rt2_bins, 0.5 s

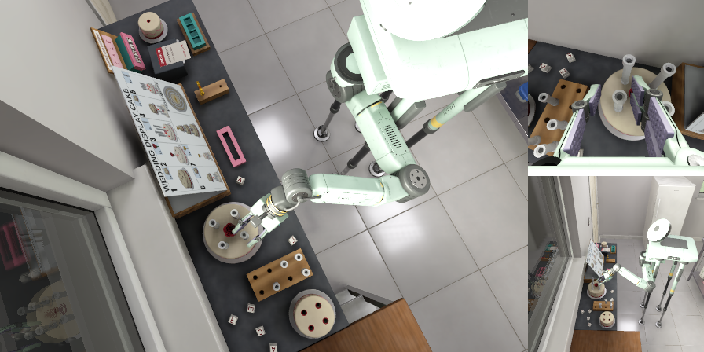R 649 379 198, 65 30 -70, 43 -90 0, 44. Base. Camera 610 451 1287, -5 -21 -98, -97 25 0

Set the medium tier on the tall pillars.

0 65 193 132 128 128 123 27 128 128 128
